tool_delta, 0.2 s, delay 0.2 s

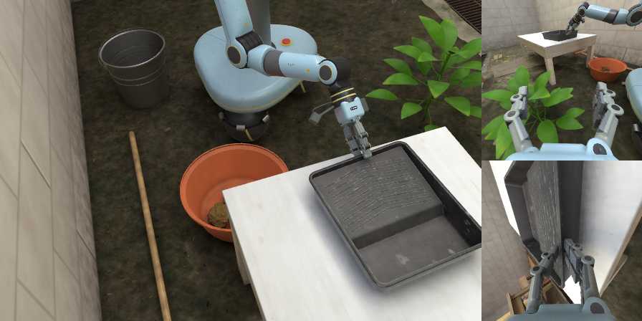R 232 942 827, 29 63 -72, -23 77 59, 11. L 519 951 1553, -28 17 -94, -94 12 31, 104. Camera 1413, -7 75 66, 100 9 0

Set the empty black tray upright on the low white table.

R500499499499500500529 L500500500
